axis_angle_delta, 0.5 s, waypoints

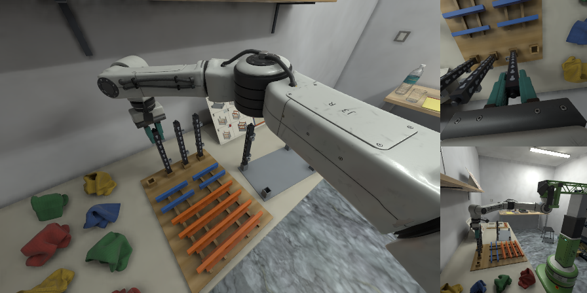R 996 71 238, 0 0 -100, -2 100 0, 24. Base. Head -37 43. Camera 508 145 595, 58 -44 -68, -60 -80 0

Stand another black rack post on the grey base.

position: -0.1 0.0 2.6; gripper: 0.0
base: 0.0 0.0 0.0
head: 0.0 -0.2
